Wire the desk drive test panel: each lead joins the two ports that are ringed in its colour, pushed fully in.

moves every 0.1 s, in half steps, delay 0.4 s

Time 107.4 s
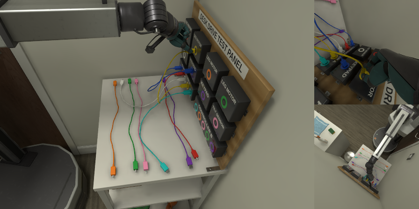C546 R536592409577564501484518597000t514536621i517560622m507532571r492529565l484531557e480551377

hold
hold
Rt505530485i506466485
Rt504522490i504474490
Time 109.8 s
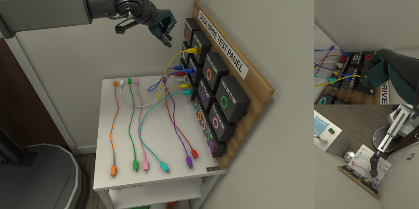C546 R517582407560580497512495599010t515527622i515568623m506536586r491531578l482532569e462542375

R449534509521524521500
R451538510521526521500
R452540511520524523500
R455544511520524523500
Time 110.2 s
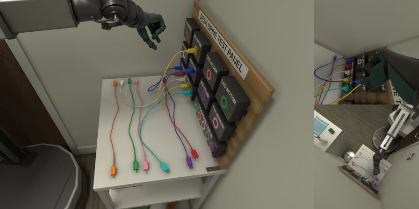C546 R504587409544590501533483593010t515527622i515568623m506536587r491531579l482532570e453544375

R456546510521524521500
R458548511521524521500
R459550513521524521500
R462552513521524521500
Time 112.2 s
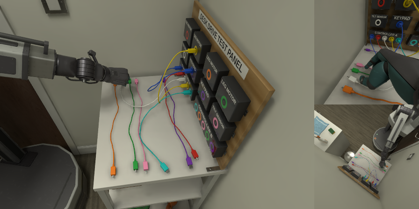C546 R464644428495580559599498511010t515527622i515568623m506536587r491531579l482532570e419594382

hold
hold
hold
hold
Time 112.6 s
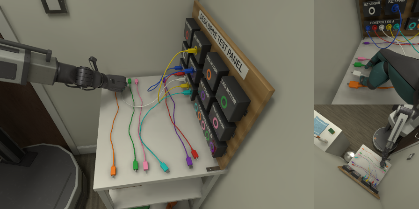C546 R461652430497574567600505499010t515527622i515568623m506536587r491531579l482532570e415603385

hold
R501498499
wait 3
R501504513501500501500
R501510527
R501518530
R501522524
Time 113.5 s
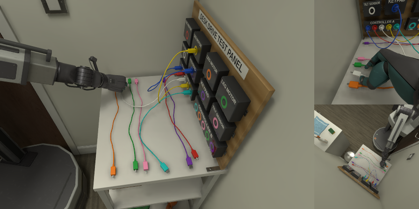C546 R461652430496575567600505500010t515527622i515568623m506536587r491531579l482532570e416603385

R500522514
R500518506
R500512500
R501504499
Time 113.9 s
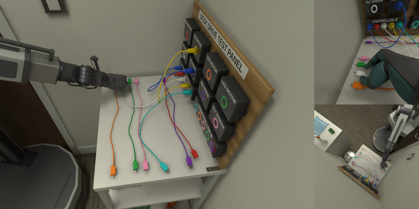C546 R461654434496574567600506500010t515527622i515568623m506536587r491531579l482532570e416605388

hold
Rt499502500i500497500
Rt500505500i501494499
Rt500506500
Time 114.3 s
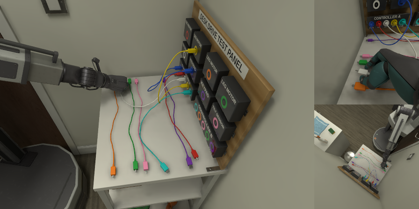C546 R461658437496574567600506499010t515527622i515568623m506536587r491531579l482532570e416608390

hold
Rt500504500i500497500
Rt500502499i499503501r500500499
Rt500508497i500497499m500499497r500500497l501500498
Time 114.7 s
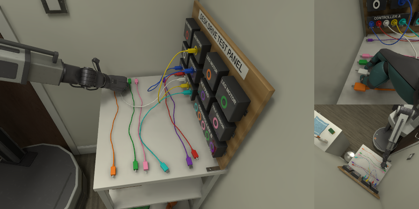C546 R461658437496574567600506500005t515530622i516564622m506536587r491531579l482532570e416608390

Rt501513495i501491498m500498496r500499496l502499496
Rt501513495i502489497m500498496r500499496
Ri502488497m500498496r500499496l502499496
Rm500498496r500499496l501499496
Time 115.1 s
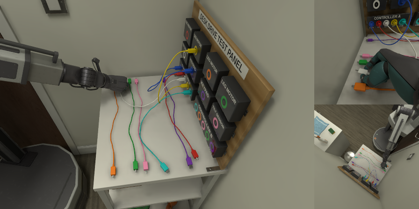C546 R461658437496574567600506500002t515533622i516564622m506536587r491531578l482532570e416608390

Rm500498496r500499496l501499496
Rm500499496r500499496l501499496
R501498499m500499496r500499496l501500497
R501488499m500499496r500499496
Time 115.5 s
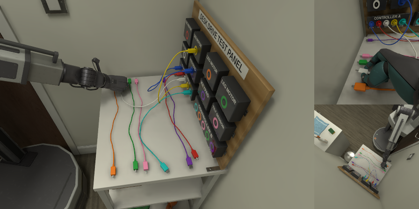C546 R461658437496574567600506500000t515536621i516563622m507534582r492530574l483531565e416608390

R503474500501500501500m500499496r500499496l500501498
R511456500506508506500m500499496r500499496
R523444500510518510500
R533432501513526513500m500500497r500500497l500501498
R538426504516530516500
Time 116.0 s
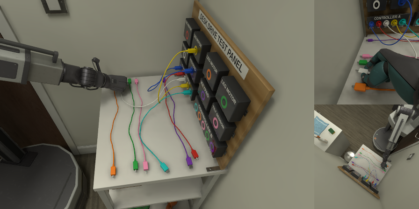C546 R461657437496574567600506500000t515536621i516563622m507532577r492529570l484530560e416607390

R541424504516532516500
R541424504514534514500t502511496m500501498r500501498
R542428506511534514500
R545430506511536514500
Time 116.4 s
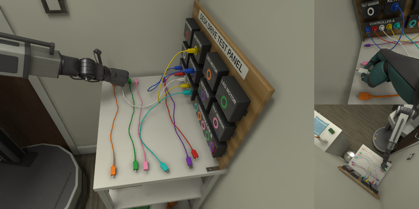C546 R465646437499570571599512489000t515536621i516563622m507532573r492528567l483531558e418598391

R548434506511536514500
R550438504510536513500
R554442503508536511500
R555448501508536511500
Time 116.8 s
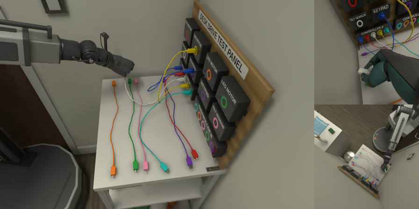C546 R474630439509564576592525468000t516536621i516563622m507532570r492529565l483531556e422585396

R559454500507536510500
R561458499507538510500
R564464499507538510500
R566472499506536511500
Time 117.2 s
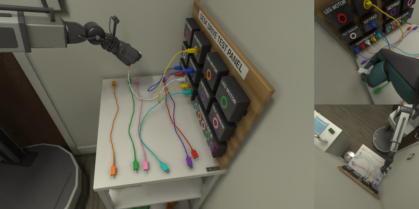C546 R485616440523560576578535448000t516536621i516563622m507533570r492529565l483531556e428573402

R566482499504536510500
R566490499506536508500
R566504499507536510500
R566518499507536510500
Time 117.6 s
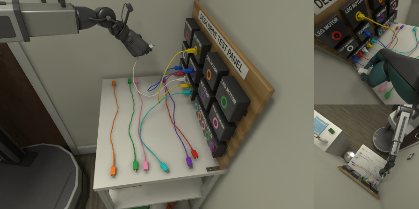C546 R498607440539559571558544432000t516536621i516563622m507533570r492529565l483531556e438564410

R562532497506534511500
R557542497506530511500
R545540497506524508500
R531532497503516506500
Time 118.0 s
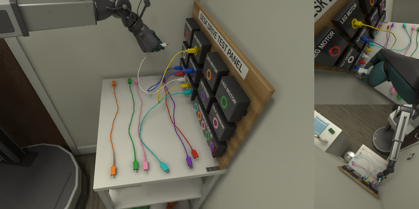C546 R512605440551560561536550421000t516536621i516563622m507533570r492529565l483531556e452561418

R517516497501508504500
hold
hold
hold
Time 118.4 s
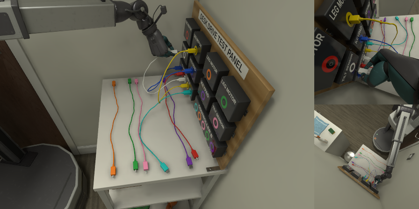C546 R523612440559562553516555418000t516536621i516563622m507533570r492529565l483531556e466565424

hold
R501500499
hold
R510500499499496510500
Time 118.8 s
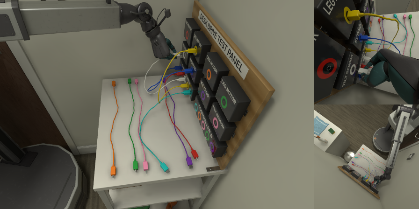C546 R526615439560562550510556418000t516536621i516563622m507533570r492529565l483531556e469567425

R518498499497494517500
R521498501497496514500
R516500501499498507500t501510497i501488497r500500498
R510500499
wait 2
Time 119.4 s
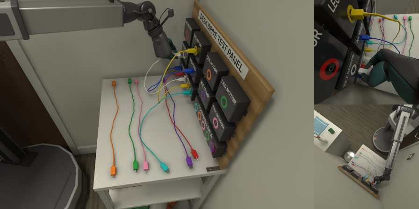C546 R528616439555567550508556417000t516536621i516563622m507533570r492529565l483531556e473565425

hold
hold
Rt504511496i502488497
hold
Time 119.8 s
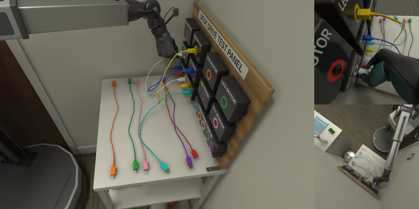C546 R530615440552569550507555417000t514536621i516563622m507533570r492529564l483531556e477564426

hold
hold
hold
hold
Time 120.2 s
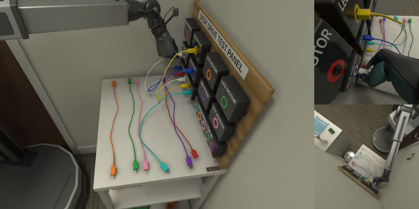C546 R530616440552569550507555417000t514536621i516563622m507533570r492529564l483531556e477564426

R507500501500500503500
R511500503500502506500t505520492i504478493m500500501r499501500l501500502
R514500503t507532482i507465484
R514500503t506533481i506463483r500500499
R516500504t507533481i506462481r500500498
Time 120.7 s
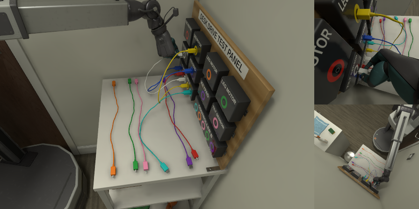C546 R530615440552569550507555417000t515536621i516563622m507533570r492529564l483531556e477564426

R516500504i507462482m500500499
R517500506l500499500
R518500507t508531482
hold
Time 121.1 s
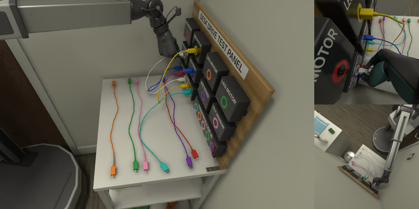C546 R531615440551570550505555417000t515537621i516563622m507533571r492529565l483531557e480563427

Rt508529483i508460481
R513502504
hold
R511502503t507532481i508461482
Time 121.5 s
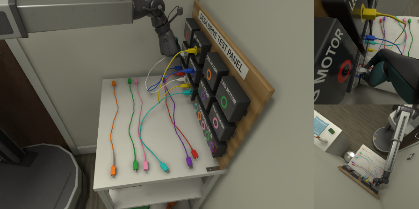C546 R533615441551570550505555417000t514539620i516564622m507533570r492529564l483531557e481563428

R511502500
R511504497t505525487i505470489
R507504496t502509497i502489498r500500499
R503504497t501500500i500501500r500500501
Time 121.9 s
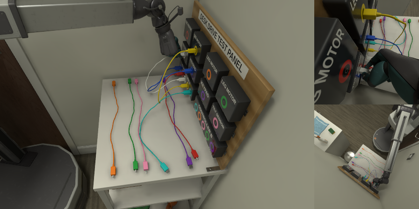C546 R533615441551570549505555417000t514539620i515564622m507533570r492529564l483530556e482563428

R501504496t500499500r499500500
R500502497i499501500r500500499
R499500496t501501499i500501500r500500499
R494496494t501500499i500503500
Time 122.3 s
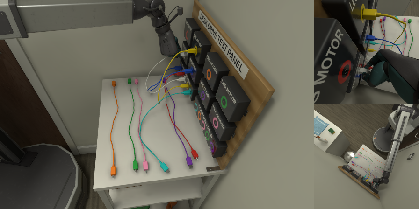C546 R533615441551570550505555417000t513539620i516565623m507533570r492529564l483530556e481563427

R484488487
R472478483500498500500t500502499i500501500
R458458486496490499500t500500499i500501500
R448436493492482500500t500496501m500500503r500500503l500500505
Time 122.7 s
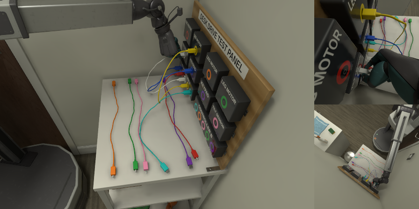C546 R532615440551570550505555417000t514535620i515566623m507533570r492529564l483530557e481563427

R439422499489476500500t500492502m500501510r499501507
R436416501486472500500t501493502m500501507r499501505l500501509
R435414500484472501500i500499500m500503510r499500503
R436412499484472501500t501498501m499502507r500501503l500501503
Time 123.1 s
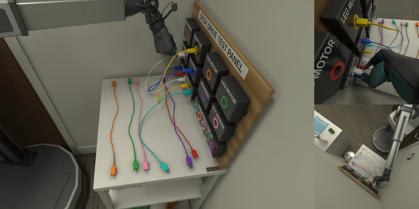C546 R525609438549571551510554416000t514536619i516568623m507533570r492529564l483530557e475559424

R438416497483470503500m499502507r500501503l500501502
R441420494480468503500t500499500m500501505r500501503l500501502
R449434489479468501500m500501503r500501503l500501502
R458448480479470501500r500501503l500501502
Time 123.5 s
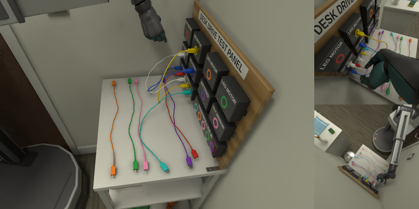C546 R511591438539576552526545414008t515529621i516568623m507534580r492530571l482531564e462544423

R467468470477472503500r500501503l500501504
R476482462475472503500
R489500452475472503500
R497512443475472503500
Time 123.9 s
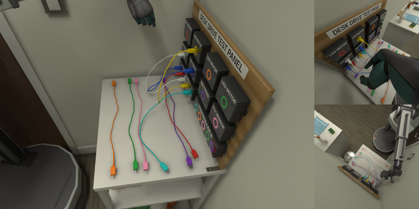C546 R499576437526584547545533417009t515527622i516567623m506536586r492531575l482532567e450530421

R506522435475472503500
R511530429475472503500
R514534424475474503500
R517536421475474503500
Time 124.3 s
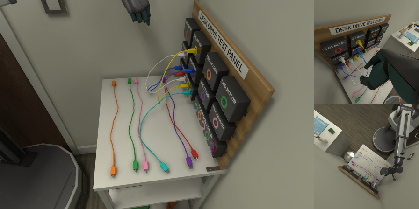C546 R494573428516592536561519423009t515527622i516567623m506536587r492532578l482533570e445526417

R521540417475472503500
R524542417475472503500
R525544415473472501500
R525546415473472501500
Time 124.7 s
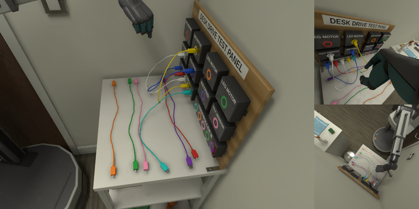C546 R496580413508598521576507435009t515527622i516567623m506536587r492532578l482533570e446531407

R527548417475472503500
R528552418475472503500
R531554421476472501500
R531556424475472500500
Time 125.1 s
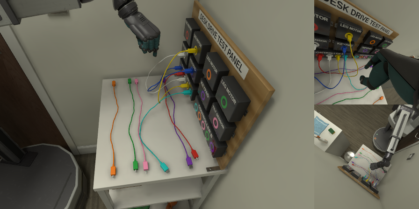C546 R501589394504600503588498452009t515527622i516567623m506536587r492532578l482533570e449539395

R531560426473472501500
R534562429473472501500
R537564435475474503500
R540566438475474503500
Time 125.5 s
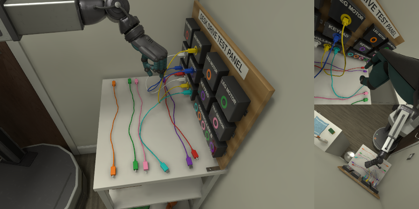C546 R507600377503599486596493472009t515527622i516567623m506536587r492532578l482533570e453550383

R542570443473474501500
R547572448472476500500
R551574455470476501500
R554576460470476501500
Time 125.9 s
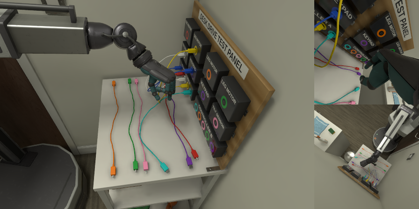C546 R514614362505595468599492493009t515527622i516567623m506536587r492532578l482533570e458562372

R555578467470478501500
R554578474469480500500
R551574483469482500500
R544566490472484500500
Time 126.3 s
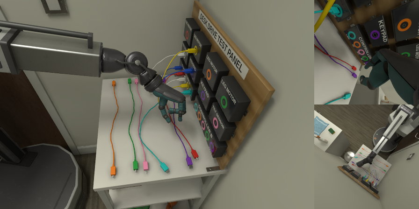C546 R524629351512586450599494513009t515527622i516567623m506536587r492532578l482533570e466577366

R528540497
R510516499494498500500
hold
hold
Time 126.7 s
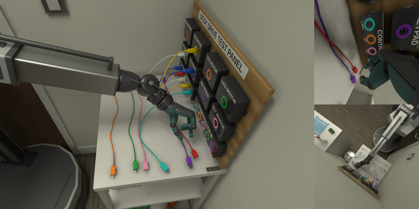C546 R534643346518575436596499526009t515527622i516567623m506536587r492532578l482533570e475595365

hold
hold
R511516500493496499500
R521532499487492499500
R516528499490494499500
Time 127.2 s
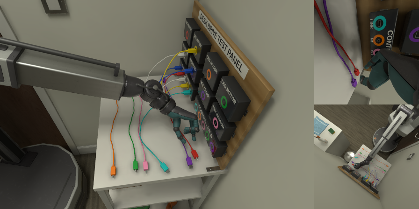C546 R538648346521569431595501530009t515527622i516567623m506536587r492532578l482533570e478601366

hold
hold
R501498499500500500500
R501500496
